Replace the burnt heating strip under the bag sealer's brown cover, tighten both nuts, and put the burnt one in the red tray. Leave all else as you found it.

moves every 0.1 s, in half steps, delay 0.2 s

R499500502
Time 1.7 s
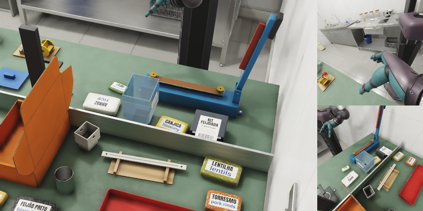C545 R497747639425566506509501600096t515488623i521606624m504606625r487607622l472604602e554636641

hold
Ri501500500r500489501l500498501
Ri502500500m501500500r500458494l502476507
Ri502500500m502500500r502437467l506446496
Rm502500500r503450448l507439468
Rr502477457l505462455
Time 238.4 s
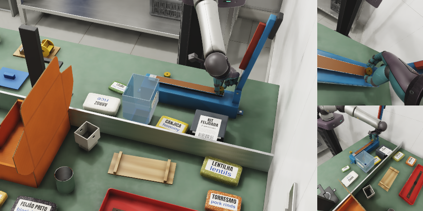C545 R566782560501600502553498585025t515526624i524567626m507566626r490540566l478539559e544703616

Rt500499500i500494500m500499500
Rt500505499i500497499m500497499
Rt501513497i499496498m499495497r500500498l501501498
Rt501515496i499496498m499494497r500500497
Ri499494498m499494497l501501497
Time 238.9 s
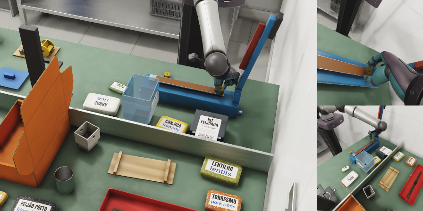C545 R566782560501600502553498585021t515527624i524562626m507563626r490540566l479539559e544703616

R501498503500516500500r500500497
R501498503500542500500m500493498r500500497l500500498
R501498503500576500500t502513497i498493498r500500497l500500498e453452524
R501498503498604499500t502514497r500500497l500500498
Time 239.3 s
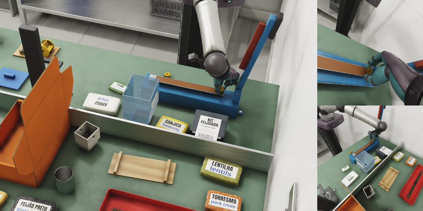C545 R566782559501600502558498581019t515528624i524562625m506563625r490540562l479540556e542702616

R499498502498624499500m500493497l500501498
R499498502498636499500r500501497l500501498
R499498502500640500500t500515496l500501498
R499498502500642500500i499493498l500501498
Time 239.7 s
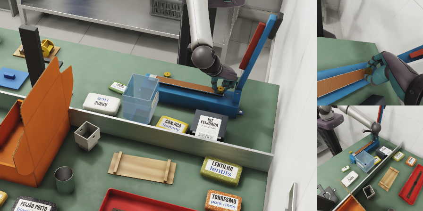C545 R566782559501600500593499537019t516528624i524562625m506562625r490541559l479541553e532690623

R499498502500642500500m500494498r499501498
R498498503498642499500
R498498503498642499500t501516496r500501499
R498498503498642499500t502518495i499492498m499492497r500501499
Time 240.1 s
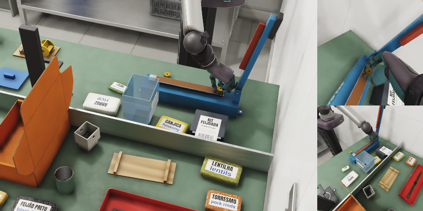C545 R566782559501600500594499465019t514528624i524562625m507562625r490542556l478541551e528675633

R498498503500642500500
R499498504499640502500
R499500504499628502500i498492497m500491496
R499500504499610502500e664462504
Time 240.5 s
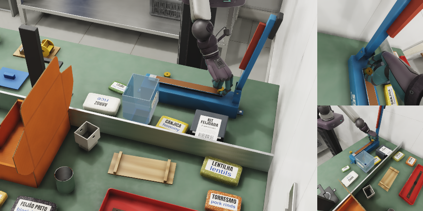C545 R566782559501600499545499411019t514528624i524562626m506563626r490543556l478542551e535664639

R499498502499594502500e669478503
R499496502499584502500e649490504
R500496500499582502500
R501498503499576502500
